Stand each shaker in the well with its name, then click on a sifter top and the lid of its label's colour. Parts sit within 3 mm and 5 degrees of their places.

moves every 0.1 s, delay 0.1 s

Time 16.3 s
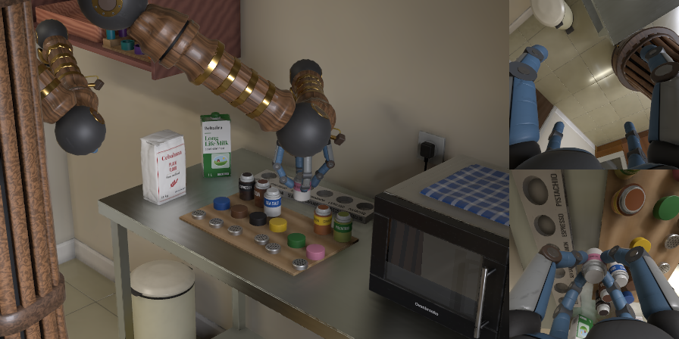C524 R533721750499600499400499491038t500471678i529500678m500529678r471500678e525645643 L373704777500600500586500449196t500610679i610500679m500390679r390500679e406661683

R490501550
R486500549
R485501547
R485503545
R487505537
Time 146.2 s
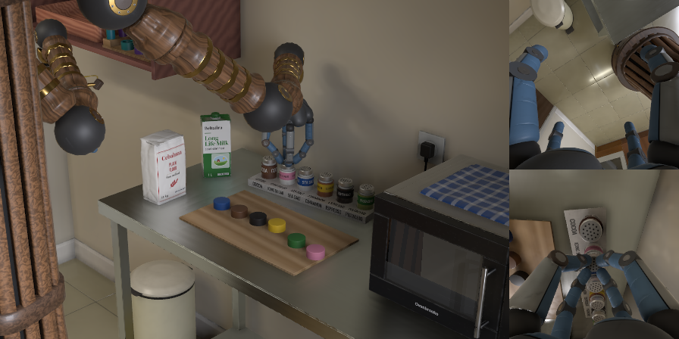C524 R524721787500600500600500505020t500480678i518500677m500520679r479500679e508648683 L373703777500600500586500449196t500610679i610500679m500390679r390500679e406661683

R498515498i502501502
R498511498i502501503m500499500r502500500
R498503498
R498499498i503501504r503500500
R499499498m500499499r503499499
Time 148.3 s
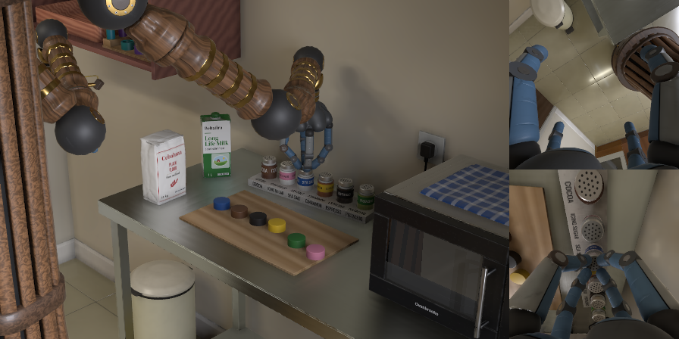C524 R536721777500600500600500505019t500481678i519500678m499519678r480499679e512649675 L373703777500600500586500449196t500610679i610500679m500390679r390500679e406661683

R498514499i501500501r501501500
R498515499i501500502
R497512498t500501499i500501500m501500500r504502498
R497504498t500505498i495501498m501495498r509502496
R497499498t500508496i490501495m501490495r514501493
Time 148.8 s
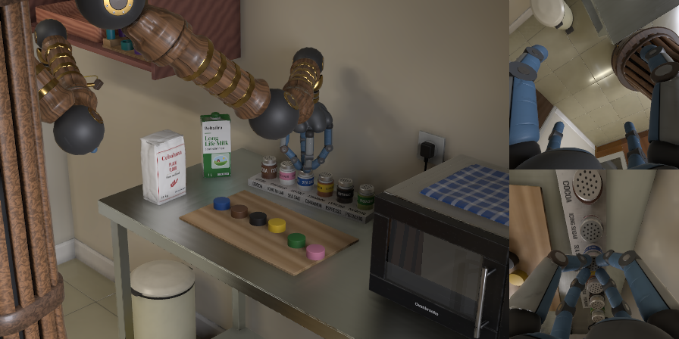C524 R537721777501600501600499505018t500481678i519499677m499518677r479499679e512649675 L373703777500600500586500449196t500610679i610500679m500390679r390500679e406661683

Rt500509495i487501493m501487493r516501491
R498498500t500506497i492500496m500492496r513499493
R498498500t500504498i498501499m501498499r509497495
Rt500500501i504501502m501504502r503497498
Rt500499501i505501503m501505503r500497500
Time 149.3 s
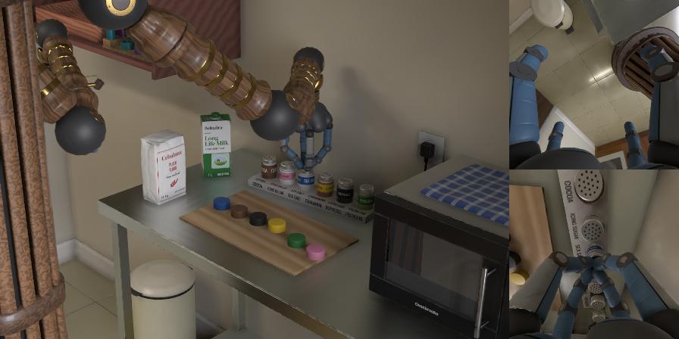C524 R536721777500600500600500505005t500485676i511499673m499510673r485503677e512650675 L373703777500600500586500449196t500610679i610500679m500390679r390500679e406661682

Rt500498501i505501503m500506503
R501495498
R504490496t500499500i501500501m500502501
R512489490t500497501i504500502m500505502r496500502e509494494
R520491482m500504502e511494489
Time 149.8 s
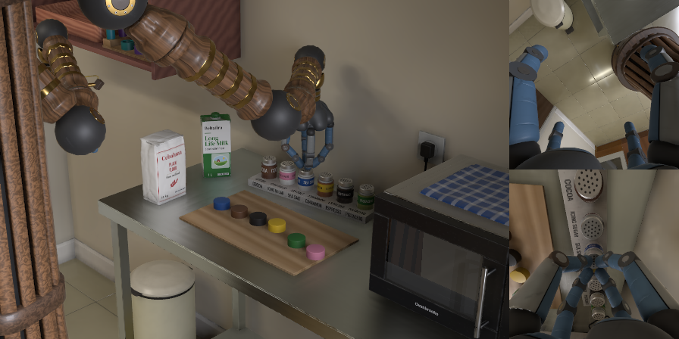C524 R538719776500600500600500505013t500483677i516500677m500516677r484500677e512649674 L373703777500600500586500449196t500610679i610500679m500390679r390500679e406661682

R515494486
R504498495t500499501
hold
hold
hold
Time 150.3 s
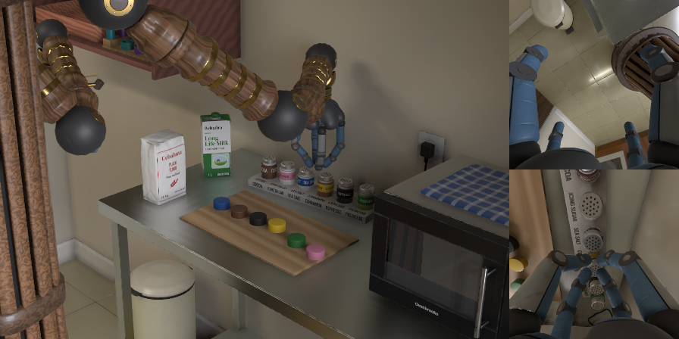C524 R544717771500600500600500505020t500480679i520500678m500519678r481500679e515648671 L373703777500600500586500449196t500610679i610500679m500390679r390500679e406661683

hold
R510500490t500503500i498500500m500498500r503500500
R519501483t500504498i496500498m500496498r505500498
R514503488t500512494i484500492m500484492r516500491
R503505496t500501499i499500499m500499499r502500499
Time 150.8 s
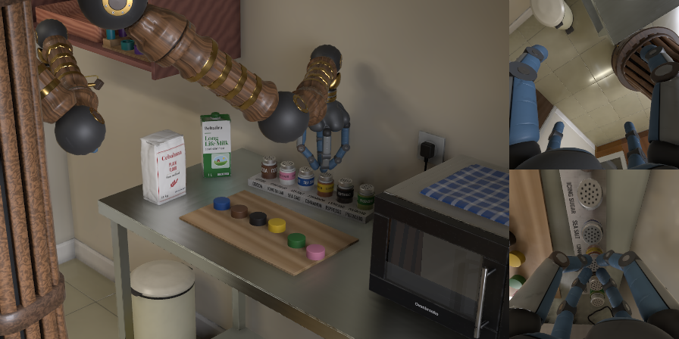C524 R548718768500600500600500505016t500482679i518500678m500518678r482500679e516648668 L373703777500600500586500449196t500610679i610500679m500390679r390500679e406661682

R498505500t500506497i491500495m500491495r510500495
R498505500t500506497i491500495m500491495r510500495
R498506500i491500495m500491495r509500495
R499507499t500495503i506500504m500506504r493500504
R499508499t500496502i505500503m500504503r496500502
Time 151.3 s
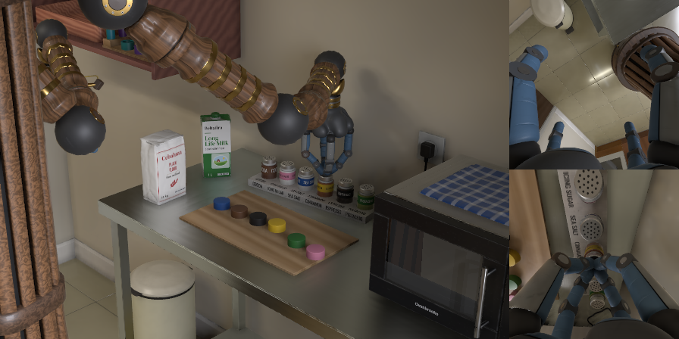C524 R549721767500600500600500505004t500488676i511500674m500511675r490500675e515649668 L373704777500600500586500449196t500610679i610500679m500390679r390500679e406661683

R499511499t500499501i499500500m500499500r501500500
R498513499t500504498i493500496m500493496r508500496
Rt500506497i490500494m500490494r511500494
R499505499
R499497499i490500494m500489494r511500494e503497500
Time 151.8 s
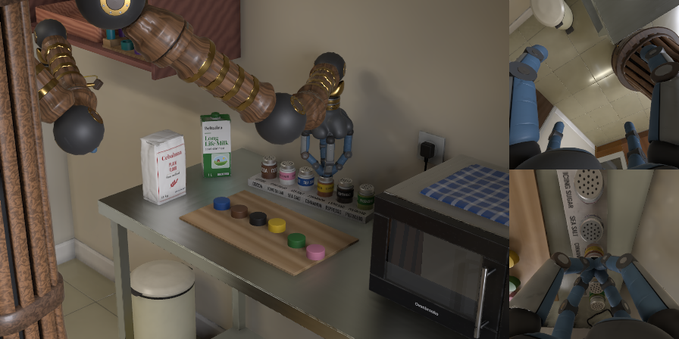C524 R549722767500600500600500505004t500489675i511500675m500512675r490500675e515649668 L373703777500600500586500449196t500610679i610500679m500390679r390500679e406661683

R500496499t500506497i489500493m500488493r512500493
R499496499i490500494m500489494r511500493
Rt500494504i506500504m499506504r493500504
hold
Rt500495503
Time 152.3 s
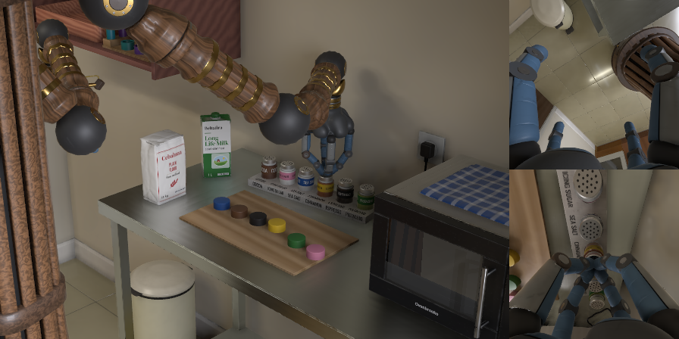C524 R549721767500600500600500505004t500488676i511500675m500512676r489500675e516649668 L373703777500600500586500449196t500610679i610500679m500390679r390500679e406661682

hold
hold
R500496498
R503492497r499500500
R512490490
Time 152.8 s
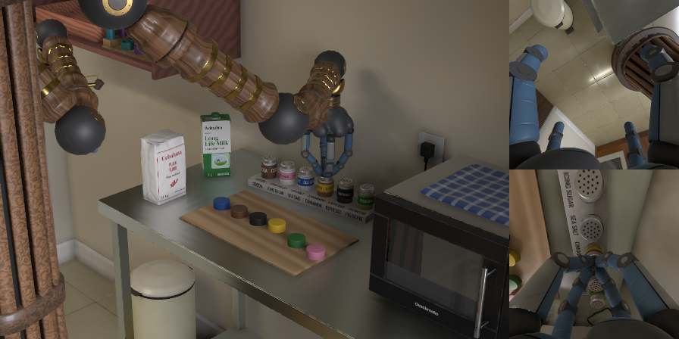C524 R549721767500600500600500505014t500483679i516500678m500517679r484500679e516649667 L373703777500600500586500449196t500610679i610500679m500390679r390500679e406661682

R522491481
R524495479
R520500482
R511504490
R503507496
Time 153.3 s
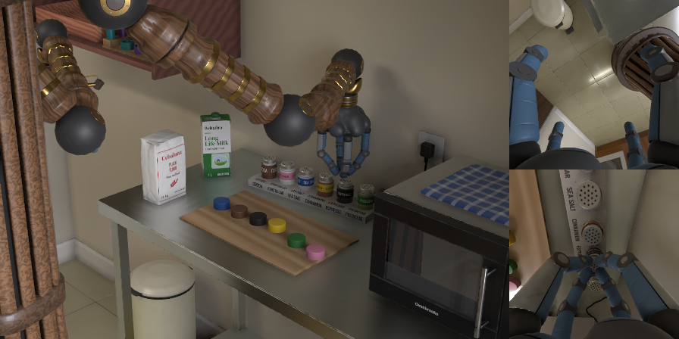C524 R560718758500600500600500505014t500483679i516500678m500517679r483500679e519648662 L373703777500600500586500449196t500610679i610500679m500390679r390500679e406661682

R499508499
R498508500e501498503
R498509500
R498513499
R498516499i501501501m501501501
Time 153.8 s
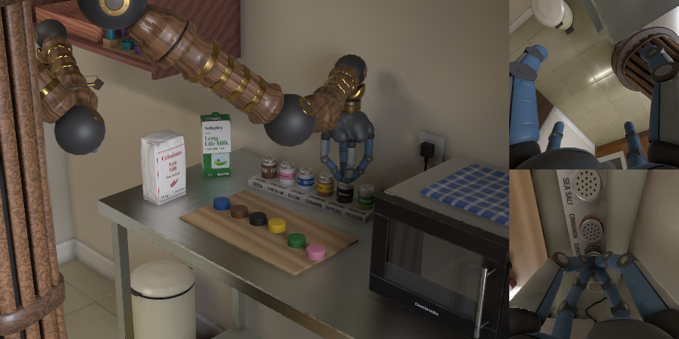C524 R561721758500600500600500505014t500483679i516499678m499516678r483499678e519647662 L373703777500600500586500449196t500610679i610500679m500390679r390500679e406661683

R498517500r500501501
R498510500t500501500
R498502500
R498500499m501502501
R498500499i502502501m501502501
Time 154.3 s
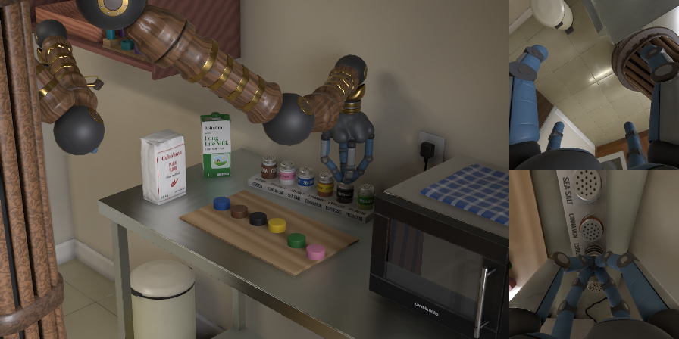C524 R562721758500600500600500505014t500483679i516499678m500516678r483499679e519647663 L373704777500600500586500449196t500610679i610500679m500390679r390500679e406661683

R497500499t500501499r500502501
Ri502502501
hold
R500497499i501500501
R502492496500501500500
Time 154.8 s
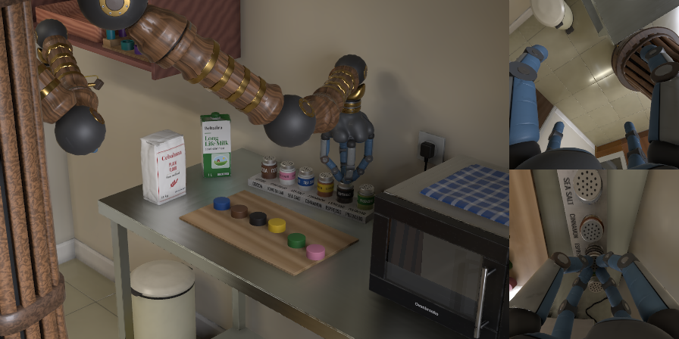C524 R561721758500600500600500505014t500484678i517501679m500517679r484500679e519648662 L373703777500600500586500449196t500610679i610500679m500390679r390500679e406661683

R511489489i500499500
R522490481i499499499m500499499r500499499
R525495478e509492490
R521501481e507493493
R512504489
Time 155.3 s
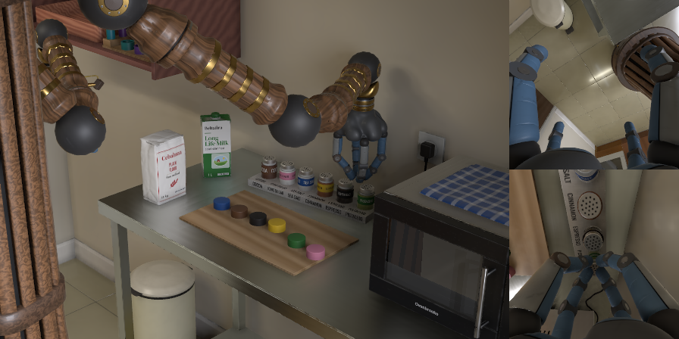C524 R570718750500600500600500504014t500484678i517500679m500517679r483500679e522646658 L373703777500600500586500449196t500610679i610500679m500390679r390500679e406661683

R504506496
R499508499
R498508500
R498509500
R498514499m500501501
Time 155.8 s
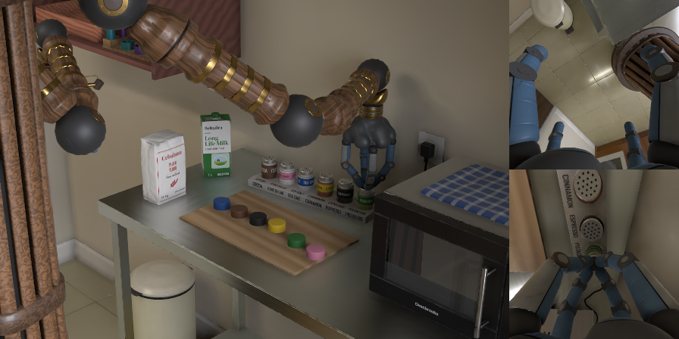C524 R574721748500600500600500504013t500484678i517500678m500516678r483500678e522646657 L373703777500600500586500449196t500610679i610500679m500390679r390500679e406661683

R498516499r500500501
R498517499t500499500m499501501
R498511499i500500502
R498502499t500499501i502501502r499501502
R497500499t500503499i497501499m500497499r503501499
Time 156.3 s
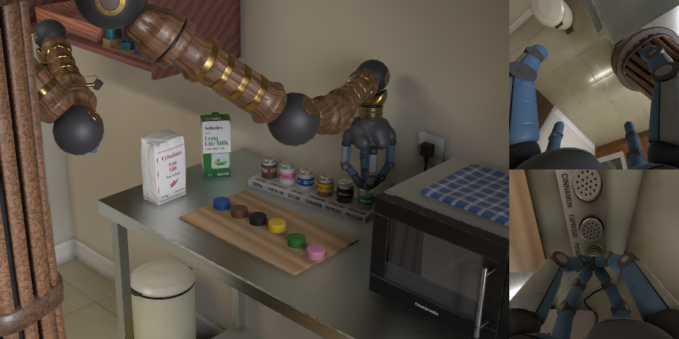C524 R574721748500600500600500504013t500483678i517500678m500516678r483499678e522646658 L373704777500600500586500449196t500610679i610500679m500390679r390500679e406661683

R497500499t500501500i501500500m500501500r500501500
hold
Rt500499501i502500501m500502501r499500501
Rt500498500i503500501m500503501r497500501
R499499499t500492500i510500501m500509501r491500501
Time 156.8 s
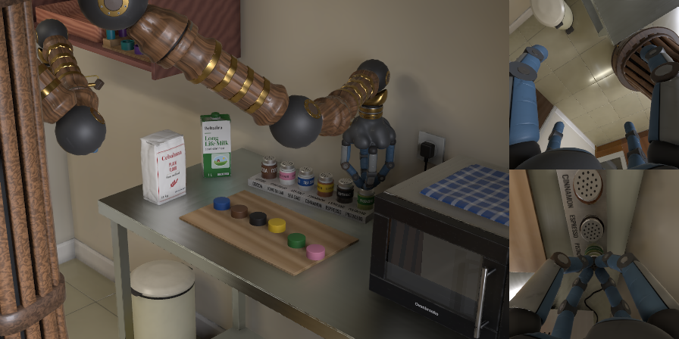C524 R574721748500600500600500504013t500484679i516500678m500516678r484500678e522646657 L373703777500600500586500449196t500610679i610500679m500390679r390500679e406661683

R499498499t500487500i517500501m500517501r483500501
R497493498t500484500i525500500m500524500r476500500
R495487496t500487500i516500500m500517500r483500500
R486486488i507500500m500507500r493500500e500504484
R475488478i499500500
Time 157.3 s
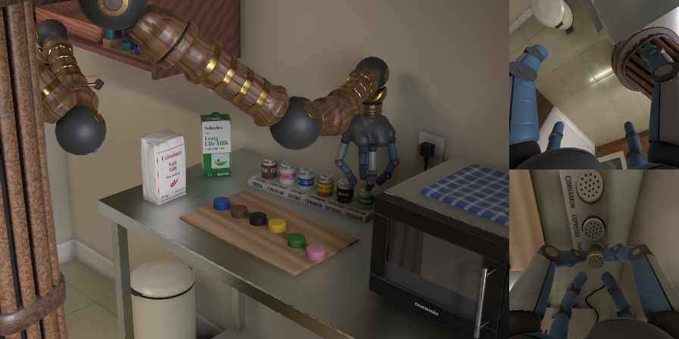C524 R573718747500600500600500504050t500467679i537500678m500537678r464500678e522647655 L373703777500600500586500449196t500610679i610500679m500390679r390500679e406661683

R468495470500501500500m500498500
R465502467500502501500
R463508466500503501500e476526469
R463511467499503501500e473525470
R464512467499503501500e469525473
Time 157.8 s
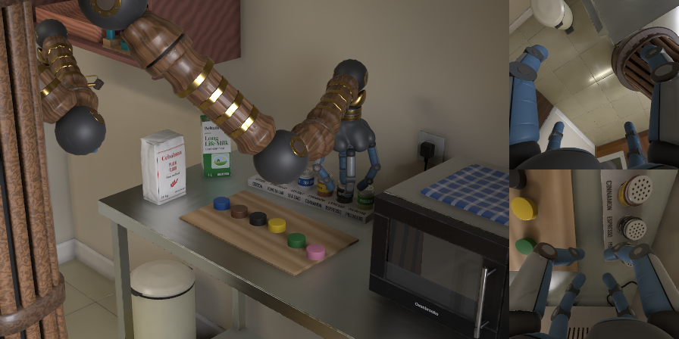C524 R557717731501600501600499502053t500464679i536500678m500537679r463500679e512660637 L373703777500600500586500449196t500610679i610500679m500390679r390500679e406661683

R464513466499504501500e466525474
R465513467499504501500e463524476
R465513468499503501500e461522479
R467513470e461519481
R470513472499501500500e467514482
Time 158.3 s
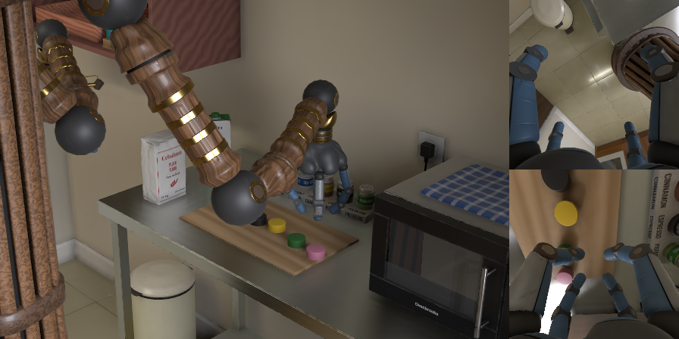C524 R538724713500600502600500495053t500464679i536500678m500537679r463500679e491674621 L373703777500600500586500449196t500610679i610500679m500390679r390500679e406661683

R475512478e482505479
R483510485e500496480
R490508490e507493486
R495504495e506496494
R497501498499500501500
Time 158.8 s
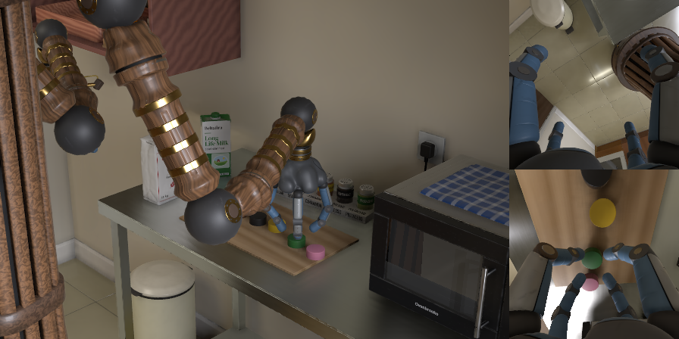C524 R527730703501600501600499494053t500464679i536500678m500537679r463500679e482677610 L373703777500600500586500449196t500610679i610500679m500390679r390500679e406661683

hold
hold
R499508499e507495496
R499516499e514491492
R499514500e513491493
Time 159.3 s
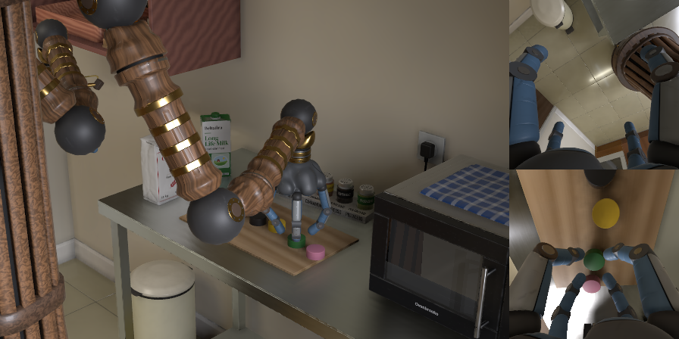C524 R527732703500600500600500494053t500464679i536500678m500537679r463500679e484675608 L373703777500600500586500449196t500610679i610500679m500390679r390500679e406661683

R500509500e510494496
R498504500e505497498
hold
hold
hold
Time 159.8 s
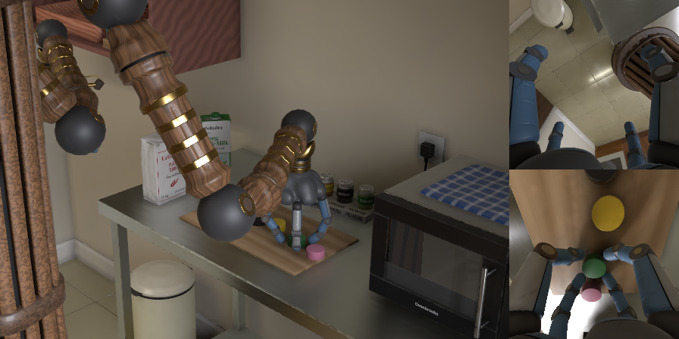C524 R527737703500600500600500494053t500464679i536500678m500537679r463500679e488673606 L373703777500600500586500449196t500610679i610500679m500390679r390500679e406661683

Rt500502500i499500500m500498500r502500500
Rt500508500i493500500m500492500r508500500
Rt500502499i498500499m500497499r503500499
Rt500509496i486500494m500486494r514500494
Rt500503500i498500500m500497500r503500500
Rt500502502i503500502m500502502r498500502
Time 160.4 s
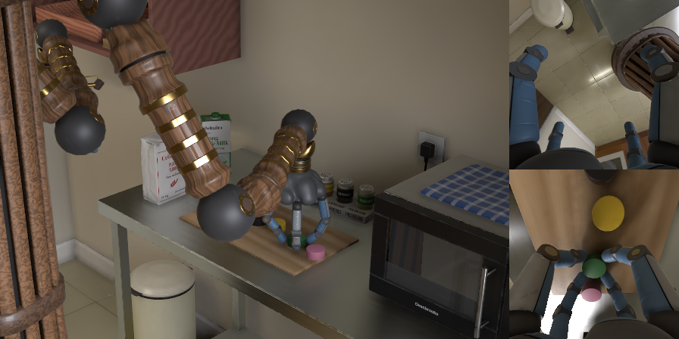C524 R527737703500600500600500494042t500469677i531500677m500530677r469500677e488673606 L373703777500600500586500449196t500610679i610500679m500390679r390500679e406661683

Rt500504498i494500497m500493497r507500497
Rt500512492i480500489m500478488r521500488
R500498500t500519487i470500482m500468480r531500481
R502492502t500518489i473500485m500471483r528500484e514492500
R506485506r527500485e525486501
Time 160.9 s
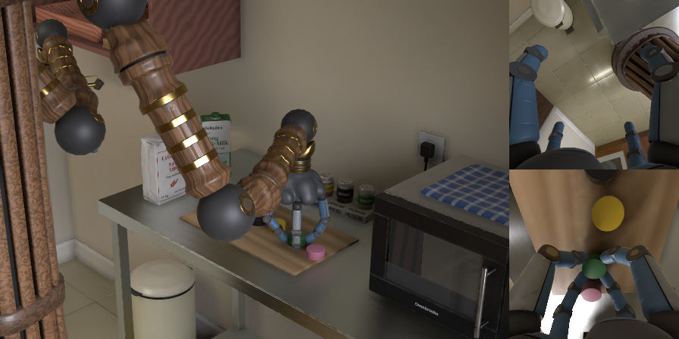C524 R527737703500600500600500494037t500472676i528500676m500528676r472500676e488673606 L373703777500600500586500449196t500610679i610500679m500390679r390500679e406661683

R515481514i474501486e529486512
R523479523500499500500e529487523
R528480529500497500500r526500485e531485530
R532482531501496500500e533481531
R533483532501496500500e533479532
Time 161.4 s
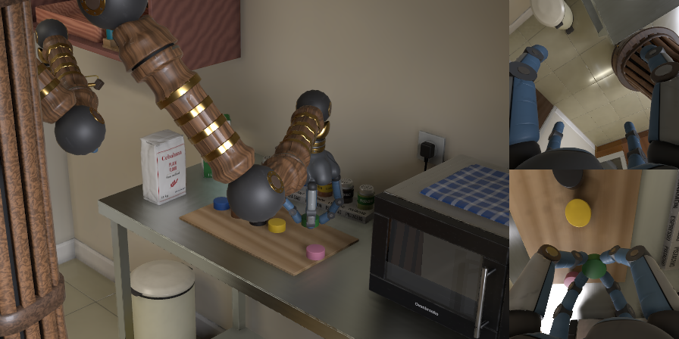C524 R537728712500600499600500496036t500472676i528500676m500528676r472500676e503665615 L373703777500600500586500449196t500610679i610500679m500390679r390500679e406661683

R533484532501496499500e531477533
R533485532501495499500e528476533
R534485532501495499500e526475535
R534486532501495499500e523474536
R534488531501496499500e520474537
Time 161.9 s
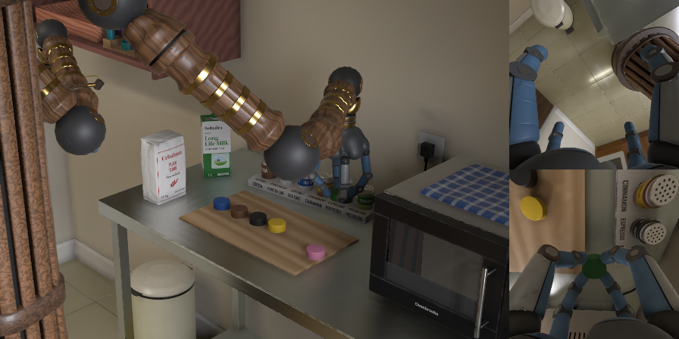C524 R554720729499600500600501504036t500472676i528500676m500528676r472500676e520652634 L373703777500600500586500449196t500610679i610500679m500390679r390500679e406661683

R532492530501497499500e516475538
R529496527e508482538
R520503518m499471483r526501486e501491529
R511508509
hold
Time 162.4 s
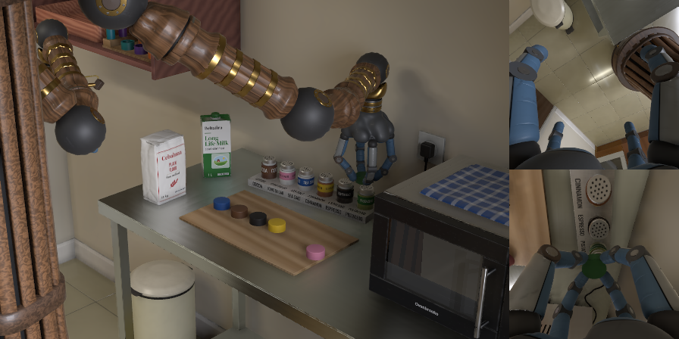C524 R572717747498600500600502510036t500472676i528500676m500528676r472500676e527640654 L373704777500600500586500449196t500610679i610500679m500390679r390500679e406661683

R500501499i475501487
R499500498
R499499499500500499500
R499499499
R498503500
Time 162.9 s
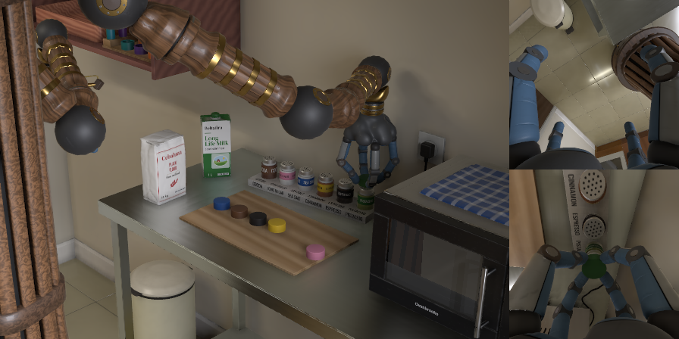C524 R574719748500600500600500510036t500472676i528500676m500528676r472500676e527640655 L373703777500600500586500449196t500610679i610500679m500390679r390500679e406661683

R498506499
R499508499
R499508499
R499508500
R499509500t500518490i475502487m500470482r525501486
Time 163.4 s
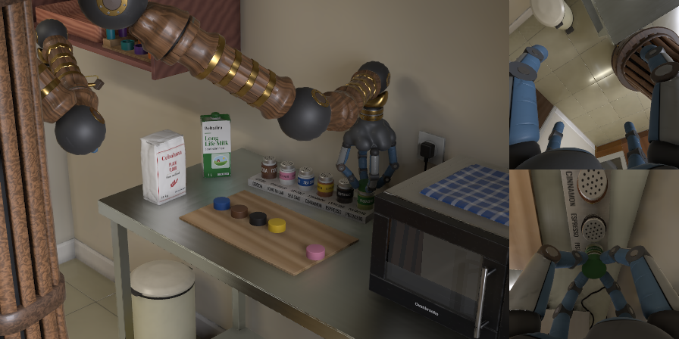C524 R574723748500600500600500510036t500472676i528500676m500528676r472500676e525642655 L373703777500600500586500449196t500610679i610500679m500390679r390500679e406661683

R498512499
R498514499
R498517499t500517491i473500485m500473485r527500485
hold
R499508499
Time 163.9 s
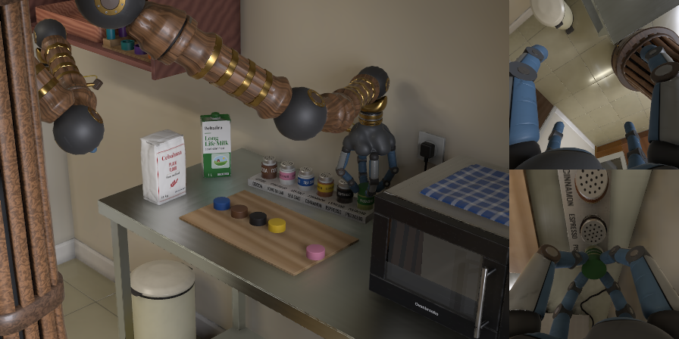C524 R574725748500600500600500510036t500472676i528500676m500528676r472500676e524642657 L372703777500600500586500449196t500610679i610500679m500390679r390500679e406661682

R498501499
R498500499
R498500499
hold
hold
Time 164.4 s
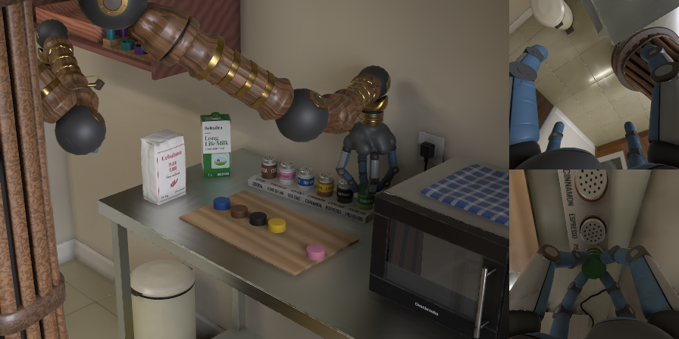C524 R574725748500600500600500510036t500472676i528499676m500527676r472500676e525643656 L373704777500600500586500449196t500610679i610500679m500390679r390500679e406661683

Rt500514493i480500489m500479489r521500489
R498499499t500505498i493500497m500493497r508500497
Rt500499500i501500500m500501500r499500500
Rt500499500m500501500r499500500
Rt500498500i501500500m500501500r499500500
Ri501500500m500501500r499500500
Rt500500499i500500499m500500499r500500499
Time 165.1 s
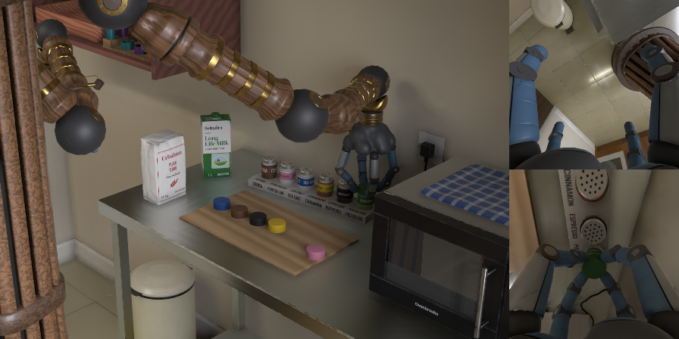C524 R574725748500600500600500510042t500469677i531500676m500530677r470500677e525643656 L373703777500600500586500449196t500610679i610500679m500390679r390500679e406661683

R499498499m500499499
R499496499t500501500i499500500
R498491500
R495485499i498500500r501500500e505495498
R484479496e503499490
R471477493e499506484
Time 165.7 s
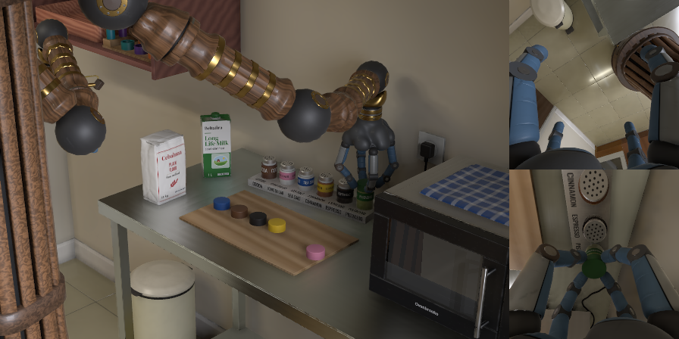C524 R573721747500600500600500509041t500469677i531500676m500530676r470500676e525642654 L373704777500600500586500449196t500610679i610500679m500390679r390500679e406661683

R460484491t500501499
R453494490m500498500
R451501489i498500499
R451505489r502500500e484520485
R451507489m500498499e483519486
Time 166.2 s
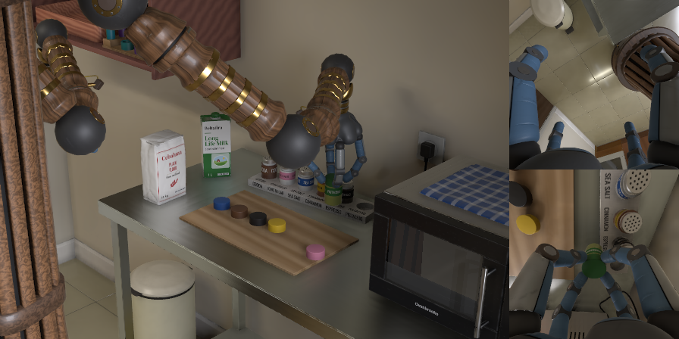C524 R550716742501600501600499509041t500470676i530500676m500530677r470500676e520651643 L373703777500600500586500449196t500610679i610500679m500390679r390500679e406661683

R451508489e481519488
R451509489e480519489
R452509489r502500499e479519490
R452510489e478519490
R453511489m500498499e478518491
